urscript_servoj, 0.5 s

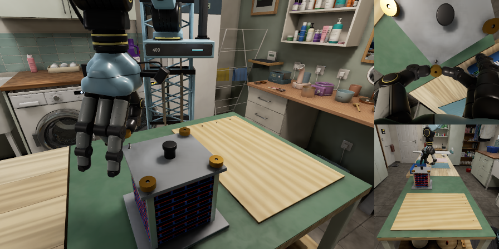R joints 10 49 6 83 -6 48 14, 831 -89 200, 0 0 -100, 96 -28 0, 22, tips 0 -25 157, 30 99 175, 0 21 160, -30 95 176. Torso joints 702. Base. Camera 1213 17 413, -89 7 -44, 7 100 1
servoj([0.1771, 0.8625, 0.0992, 1.4461, -0.1029, 0.8422, 0.2369])
rq_move(217)
set_thumb([0.000, -0.025, 0.157])
set_index([0.030, 0.099, 0.175])
set_middle([0.000, 0.021, 0.160])
set_ring([-0.030, 0.095, 0.176])
set_torso([0.702])
set_base([0.000, 0.000, 0.0000])

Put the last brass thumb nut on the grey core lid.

servoj([0.1676, 0.8759, 0.0973, 1.4448, -0.1034, 0.8301, 0.2455])
rq_move(242)
set_thumb([0.000, -0.021, 0.155])
set_middle([0.000, 0.013, 0.156])
set_base([0.000, 0.000, -0.0001])
